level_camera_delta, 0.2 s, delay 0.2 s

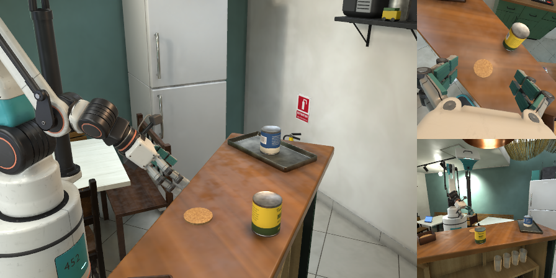R -83 462 893, 67 71 21, 31 0 -95, 120. Camera 594, 0 37 93, 100 0 0

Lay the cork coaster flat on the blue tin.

R500536500500500500500
